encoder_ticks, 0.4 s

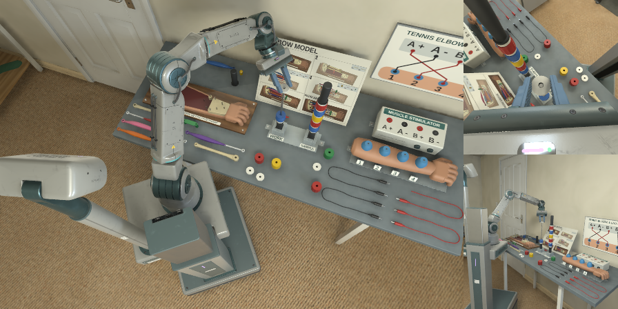R joints 26 31 -40 85 -22 79 -73, 244 -473 340, -63 -18 -75, -28 96 0, 31. Torso joints 505. Base. Camera -359 -167 1324, 39 -5 -92, -30 -95 -8
2342,2399,1592,3020,1803,2951,1213,31,505,0,0,2048

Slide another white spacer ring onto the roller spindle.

2331,2433,1593,3054,1793,2913,1252,0,505,0,0,2048
